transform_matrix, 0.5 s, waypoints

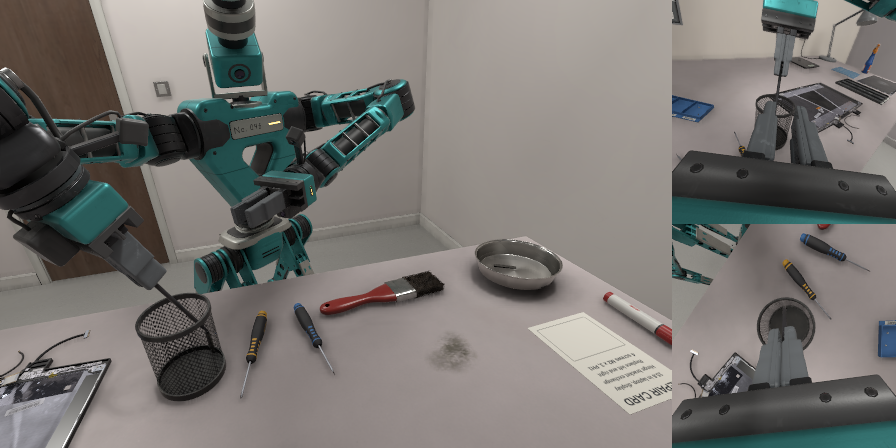R 453 -419 175, -11 40 -91, 97 23 -1, 5. L 408 -254 178, 21 -97 -9, -98 -21 0, 20. Camera 846 -504 369, -64 65 -41, 73 68 -7
right matrix: -0.209 0.972 -0.107 0.453 0.885 0.234 0.402 -0.419 0.416 -0.011 -0.909 0.175; gripper: 0.005
left matrix: 0.016 -0.977 0.213 0.408 -0.084 -0.214 -0.973 -0.254 0.996 -0.003 -0.085 0.178; gripper: 0.020

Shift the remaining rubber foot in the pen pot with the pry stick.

right matrix: -0.208 0.972 -0.107 0.455 0.885 0.234 0.403 -0.425 0.417 -0.011 -0.909 0.177; gripper: 0.000
left matrix: 0.016 -0.977 0.213 0.408 -0.084 -0.214 -0.973 -0.254 0.996 -0.003 -0.085 0.179
